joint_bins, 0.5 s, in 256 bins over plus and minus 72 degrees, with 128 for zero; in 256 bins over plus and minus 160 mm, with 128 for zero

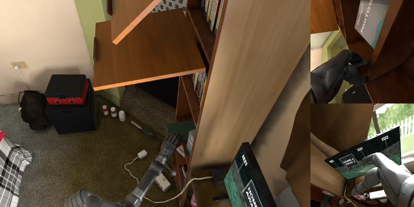R joints 129 53 -30 133 -96 114 -47, 393 -192 441, 60 66 -45, 75 -66 2, 96, tips 15 -12 123, 21 106 124, 4 106 125, -13 107 122, -28 104 102. L joints 42 -5 33 71 -24 33 1, 705 414 3, 87 48 -10, -14 6 -99, 41, tips 15 -18 124, 21 -72 125, 4 -75 125, -12 -75 122, -27 -76 109. Torso joints 98. Camera 225 -195 1253, 30 56 -77, 88 -48 -1

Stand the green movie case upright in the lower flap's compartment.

128 128 128 128 128 128 128 255 128 128 128 128 128 128 128 128 128 128 128 128 128 128 128 133 124 130 118 142 144 104 68 128 123 128 128 133 128 128 134 128 128 134 128 128 134 128 127
